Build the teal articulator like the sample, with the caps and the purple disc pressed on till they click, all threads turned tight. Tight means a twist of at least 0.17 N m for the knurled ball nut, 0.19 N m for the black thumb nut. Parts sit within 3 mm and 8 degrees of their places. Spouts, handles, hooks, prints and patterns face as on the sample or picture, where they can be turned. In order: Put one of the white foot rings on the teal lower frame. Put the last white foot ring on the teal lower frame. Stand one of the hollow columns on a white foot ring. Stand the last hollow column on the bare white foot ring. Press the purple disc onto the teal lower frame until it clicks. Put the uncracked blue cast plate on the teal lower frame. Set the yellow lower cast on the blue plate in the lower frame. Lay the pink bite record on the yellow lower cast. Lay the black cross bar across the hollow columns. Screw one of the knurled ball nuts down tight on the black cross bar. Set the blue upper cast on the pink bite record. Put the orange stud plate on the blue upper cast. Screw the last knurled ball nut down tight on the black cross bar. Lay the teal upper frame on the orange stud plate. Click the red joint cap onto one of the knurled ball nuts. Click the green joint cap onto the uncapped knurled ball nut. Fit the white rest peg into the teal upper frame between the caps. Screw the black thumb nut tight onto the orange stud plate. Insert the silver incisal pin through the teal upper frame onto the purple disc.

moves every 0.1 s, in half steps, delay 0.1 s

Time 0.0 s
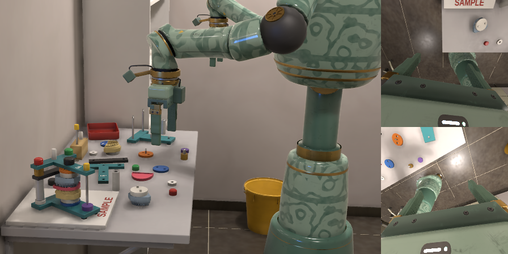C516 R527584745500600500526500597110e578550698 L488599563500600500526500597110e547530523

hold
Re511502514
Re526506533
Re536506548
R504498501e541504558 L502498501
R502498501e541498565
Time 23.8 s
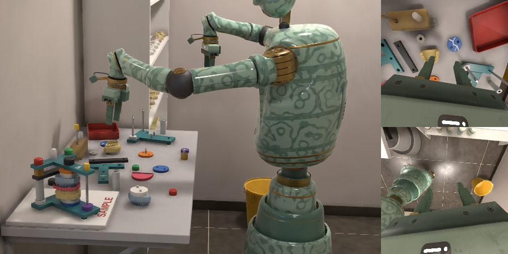C516 R525614851500600500472500596060e590574881 L435637720487599504530500595047e496588672

L445552431502468513500
L455548443500472513500
L468536459500480508500
L482522476500488506500
L493512489
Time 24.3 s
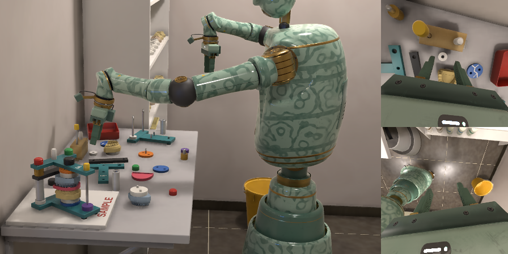C516 R525614851500600500472500596060e590574881 L423649705477597501505500600047e498594669

hold
hold
hold
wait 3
L501516502
L501534502
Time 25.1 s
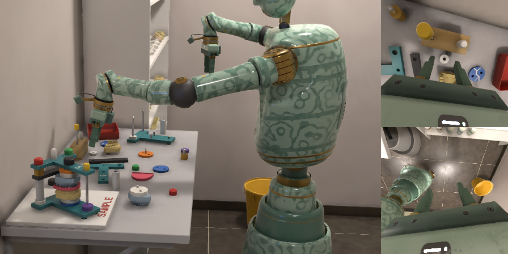C516 R525614851500600500472500596060e590574881 L422650704476597501504500600047e498595668

L501538502
L502528501
L500514500
hold
hold
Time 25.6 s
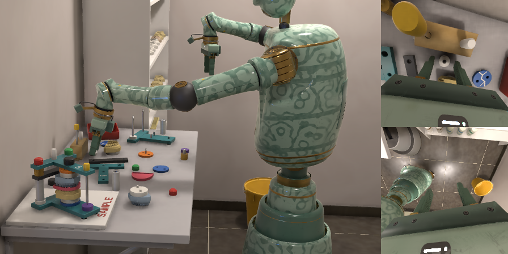C516 R525614851500600500472500596060e590574881 L422657704476597501504500600047e499598670

L502500501500498500460
L502500499500498500460
L502498501500500500465
L500498500
L500498500
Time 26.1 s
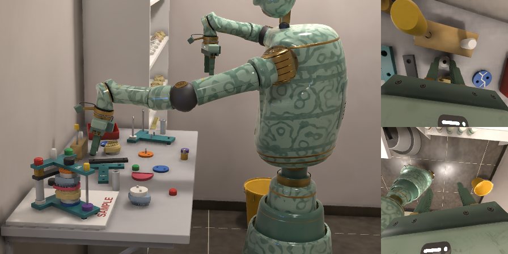C516 R525614851500600500472500596060e590574881 L422658704476597501503500600025e499598670

hold
hold
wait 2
L502486501
L503468503
L507444511500504500500
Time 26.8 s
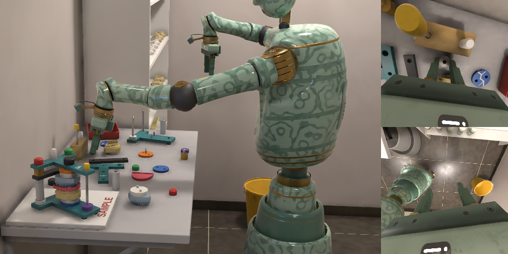C516 R525614851500600500472500596060e590574881 L422656705476597501503500600025e499598670

L516426524500506500500
L531430549500512500500
L543442571500518500500
L552452584501520498500
L553454587501520498500
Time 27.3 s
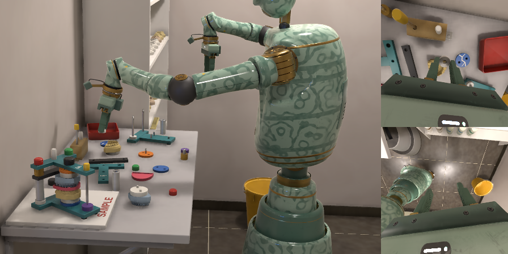C516 R525614851500600500472500596060e590574881 L430639717475597503514500599025e498592668

L553454587501522498500
L555454588500522500500
L557464588500522500500
L557474590501522498500
L558484593501524498500
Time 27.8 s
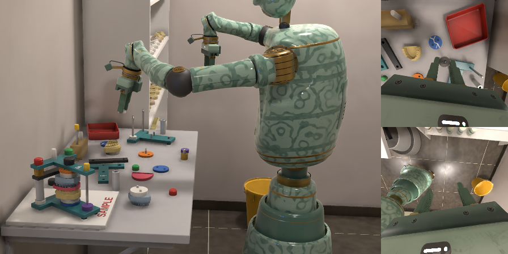C516 R525614851500600500472500596060e590574881 L444628741477597508534500594025e496588675

L556492592500522500500
L552496584500520500500
L545496572500518500500
L533496550500514500500
L520498531500508500500
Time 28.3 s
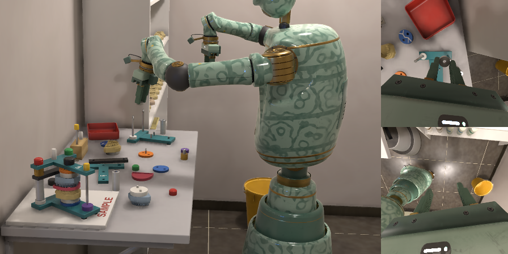C516 R525614851500600500472500596060e590574881 L458626764479597512551501586025e495586690

L509498513
L503498503
hold
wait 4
L502512501
L502522501502500501500
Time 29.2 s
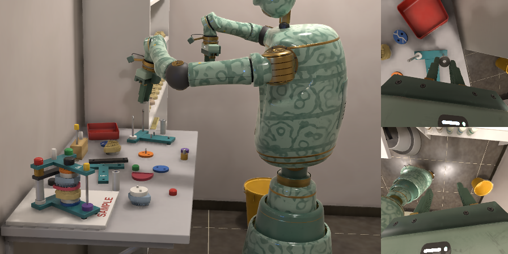C516 R525614851500600500472500596060e590574881 L460626766479597512553500585025e495586693

L502524499
L502520499
L502514501
L502512501
L502510501
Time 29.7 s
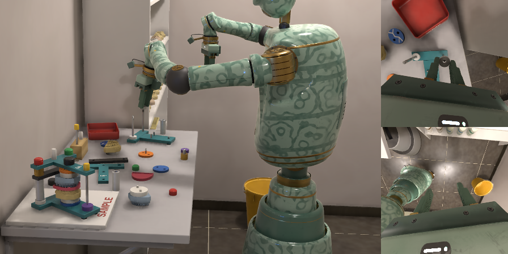C516 R525614851500600500472500596060e590574881 L460631766479597513553500585025e495589692

L501506498
L501502498
hold
hold
L502520501
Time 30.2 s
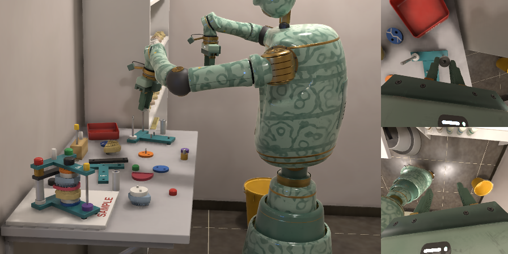C516 R525614851500600500472500596060e590574881 L460633766479597513553500585025e496591692

L502542501
L500558500
L500562500
L502560499
L502552499
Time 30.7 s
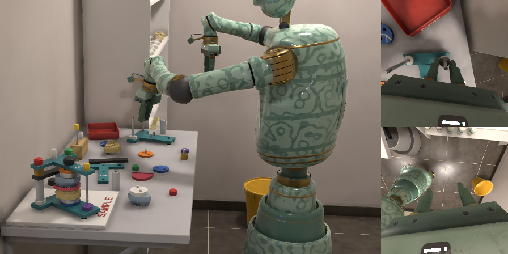C516 R525614851500600500472500596060e590574881 L460646766479597513553500585025e497597692

L500536500
L500520500
L501508498
L501502498
hold
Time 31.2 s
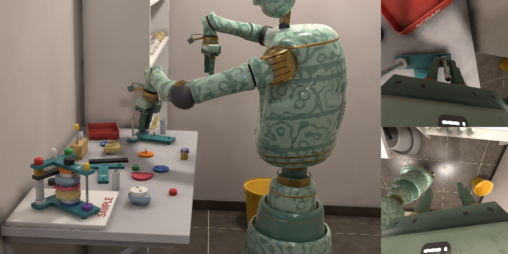C516 R525614851500600500472500596060e590574881 L460654766479597513553500585025e499602692

hold
L500500500500500500514
hold
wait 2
L502498499
hold
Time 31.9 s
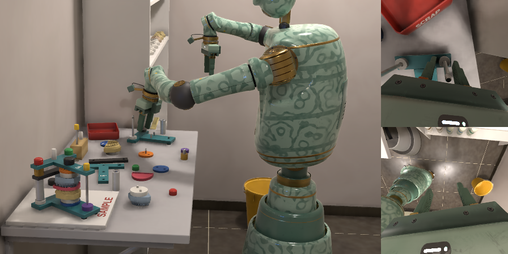C516 R525614851500600500472500596060e590574881 L460654766479597513553500585039e499602692

hold
hold
L500480500
L500458500
L500444500
L502438501
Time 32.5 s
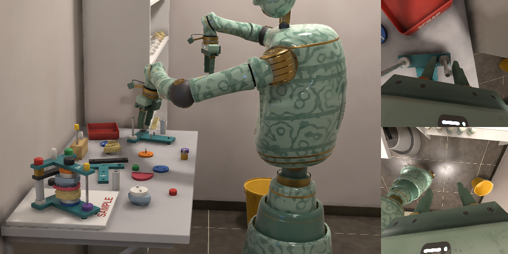C516 R525614851500600500472500596060e590574881 L460649766479597513553500585039e498600692

L502434501
L499434496501500498503
L500440473499500498500
L498450445
L494470417497500497500
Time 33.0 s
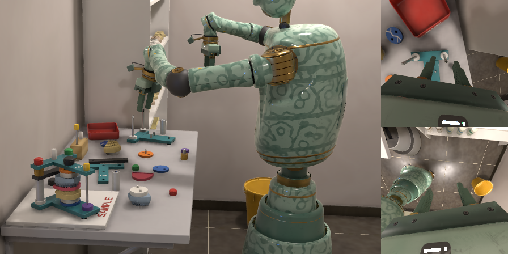C516 R525614851500600500472500596060e590574881 L460632764480597513553500585042e495590690

L493490398497500495500
L493502389498500493500
L494508388496500493500
L494510388495500494500
L494510388495500494500
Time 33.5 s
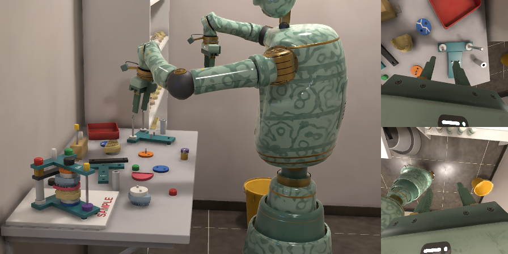C516 R525614851500600500472500596060e590574881 L458629738484598511553499585042e497588667

L494510388495500494500
L495508390497500495500
L495508392497500495500
L493508389495500494500
L493508389495500494500
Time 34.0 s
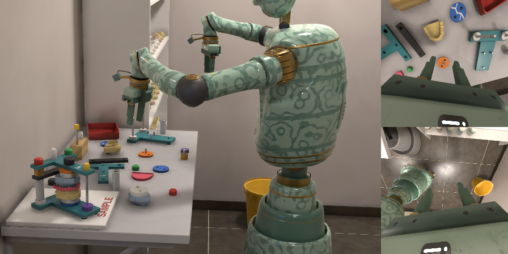C516 R525614851500600500472500596060e590574881 L456632708488599508553499585042e506588646

L493508391497500495500
L493508391497500495500
L493506391495500496500
L495508392495500494500
L495508392497500495500
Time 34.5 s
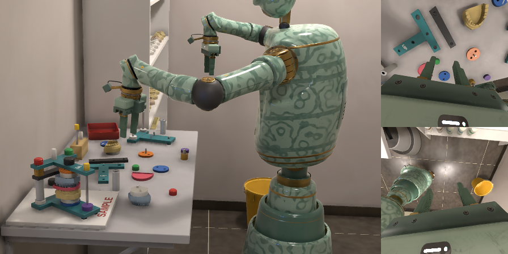C516 R525614851500600500472500596060e590574881 L454634677493600505553500585042e517587633

L493508389497500497500
L493508389495500496500
L493506391495500496500
L494506396497500495500
L495506407497500497500
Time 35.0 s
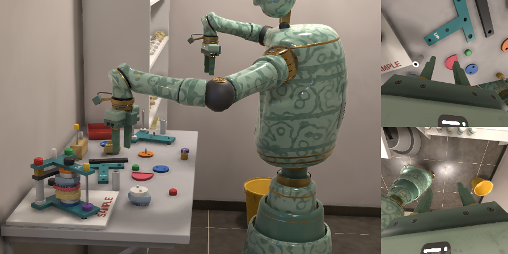C516 R525614851500600500472500596060e590574881 L452636647497600502554500584042e523586626

L496506422497500497500
L496504443
L497502461
L499500481
L500498494498498499500
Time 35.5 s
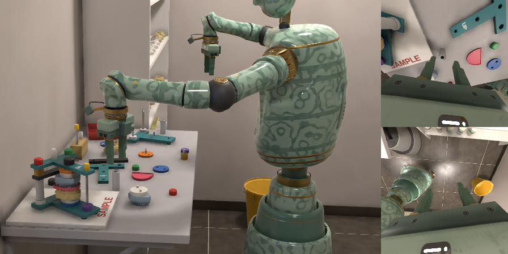C516 R525614851500600500472500596060e590574881 L451638628500600501554499584042e524586626

L500498500
hold
hold
hold
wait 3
L500520500
